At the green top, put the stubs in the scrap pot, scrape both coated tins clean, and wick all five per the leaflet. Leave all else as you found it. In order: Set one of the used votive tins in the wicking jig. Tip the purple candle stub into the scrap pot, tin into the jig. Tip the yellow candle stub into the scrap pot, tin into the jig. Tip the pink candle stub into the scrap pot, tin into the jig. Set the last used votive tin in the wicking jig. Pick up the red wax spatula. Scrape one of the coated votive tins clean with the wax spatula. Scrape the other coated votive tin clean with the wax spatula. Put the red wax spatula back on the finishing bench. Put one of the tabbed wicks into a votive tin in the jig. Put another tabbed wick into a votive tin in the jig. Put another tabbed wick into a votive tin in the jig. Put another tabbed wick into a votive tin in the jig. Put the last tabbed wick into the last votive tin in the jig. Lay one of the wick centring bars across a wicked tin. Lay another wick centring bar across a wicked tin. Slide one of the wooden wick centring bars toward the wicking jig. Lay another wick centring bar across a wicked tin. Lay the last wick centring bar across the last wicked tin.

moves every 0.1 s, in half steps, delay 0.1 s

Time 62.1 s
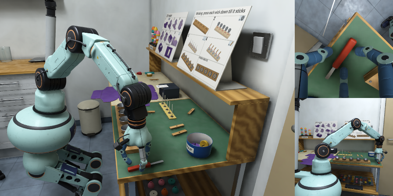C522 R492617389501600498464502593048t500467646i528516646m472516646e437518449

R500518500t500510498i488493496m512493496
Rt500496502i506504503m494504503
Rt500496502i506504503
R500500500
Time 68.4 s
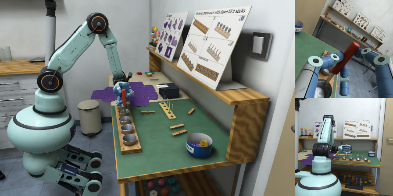C522 R473586468522498402402495478029t500491646i523518648m476515648e437504518

R497514499
R494528499499500496500
R494542499498500494500
R494548499500500493500
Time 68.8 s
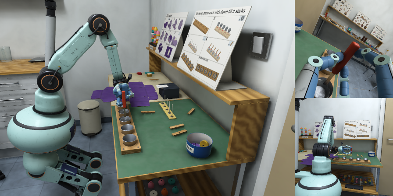C522 R472589468522498402402497479029t500491646i523518648m476515648e439506518

R494544499
R496532498501500497500
R497520499
R500510500
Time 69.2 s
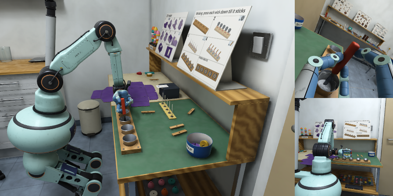C522 R471598468521496402402500479029t500491646i523518648m476515648e445514521

R500504500
hold
R500504500
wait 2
R497502502
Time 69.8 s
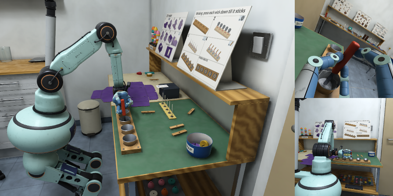C522 R471599468521496402402500479029t500490646i524517649m476515647e446515521

R489500502
R477500501
R468502500
R497502502
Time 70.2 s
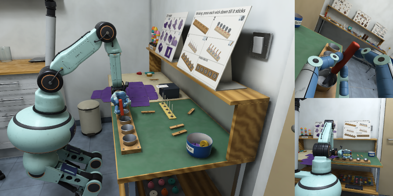C522 R468598468522496402402501478029t500490646i523518648m476514647e445515522

R532500507
R552500508
R548502506i499495497m501497499
R511502498i501494497m502496498
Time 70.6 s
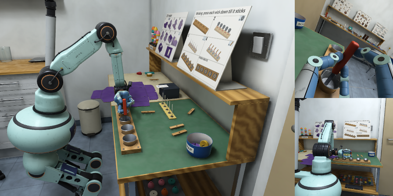C522 R474598469521496402402500479029t500490646i524516648m476515647e445515522

R470500489i502493497m502492497
R450500483i500487496m501486496
R454500486i496484496m504484496
R491500494i492482495m506483495
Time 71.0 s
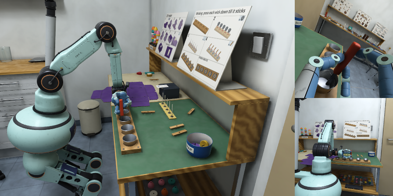C522 R468599467522496402402500478030t500492645i525519646m476518646e445515521

R531500503
R549502508
R544500511
R522496526i498496501m500495501
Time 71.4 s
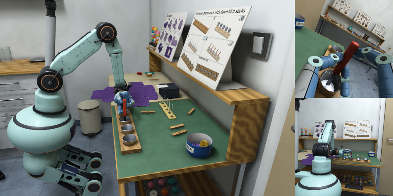C522 R474599468521497402402500479029t500490646i525516646m477517646e446515521

R500492539i497494501m500491501
R478492532i495490500m500487501
R462496516i495483498m503484499
R458500499i492481495m506482496
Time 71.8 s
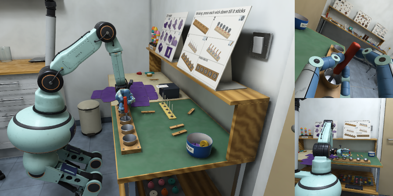C522 R473597474521497402402500478030t500493645i524519649m476518649e444515524

R461500485m506482495
R468500474
R478500464
R493500461
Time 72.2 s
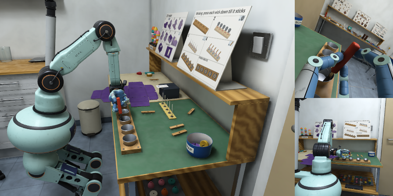C522 R465597470522496402402501478029t500490646i522518648m475514649e443513524

R508500463
R522500468
R532500476
R539500490
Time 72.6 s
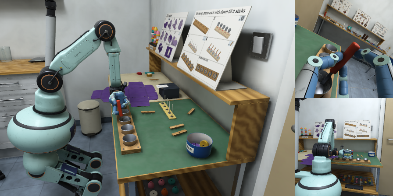C522 R468597463521497402402501479028t500489647i522518648m475513648e445513519

R543500502500500500500
R538500517
R531500527
R518500536
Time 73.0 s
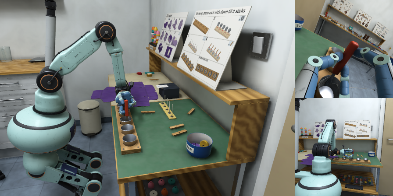C522 R476597465521497402402500479028t500490646i524515648m477516648e446514518

R504500538
R490500536
R477500530
R466498521
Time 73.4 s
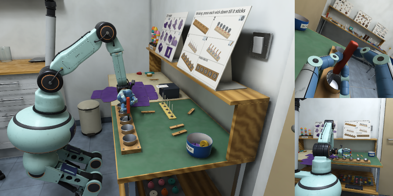C522 R476597473521497402402500479028t500490646i524515648m477516648e445515522

R460498508
R458500492
R460502481
R472500470
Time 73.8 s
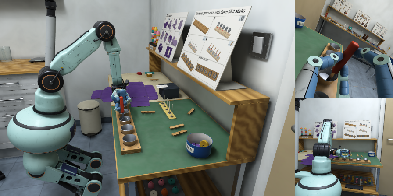C522 R468597473522497402402501478028t500489647i523517648m476514648e443514525

R484500462
R498500462
R511500463
R526500470
